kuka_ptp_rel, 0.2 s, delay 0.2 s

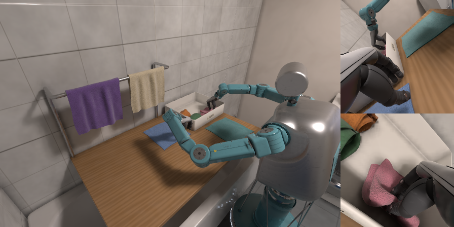R joints 98 27 -85 74 63 -72 51, 670 -152 46, -16 0 -99, 99 -1 -16, 7, tips 11 27 125, 22 47 125, 4 51 125. L joints 73 47 -39 77 108 -87 -62, 570 256 97, 2 -22 -97, -10 97 -22, 30, tips 15 -24 125, 21 -69 126, 4 -69 126. Torso joints 185. Base. Camera -30 932 762, 64 -57 -51, -67 -74 -1

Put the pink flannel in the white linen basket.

R: PTP_REL {A1 -0.06, A2 0.05, A3 0.00, A4 0.01, A5 -0.03, A6 0.06, A7 -0.02}
R: GRIP(0.0)
